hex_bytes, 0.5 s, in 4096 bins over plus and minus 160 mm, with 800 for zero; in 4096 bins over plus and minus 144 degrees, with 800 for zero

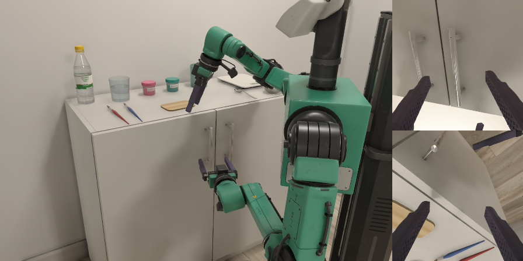R -9 341 1055, -34 94 10, -29 -1 -96, 80. L 62 533 1011, -16 0 99, -99 0 -16, 80. Camera 742, 0 38 92, 100 0 0

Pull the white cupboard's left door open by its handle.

8007FB8028008008000008017BDB94801803803917
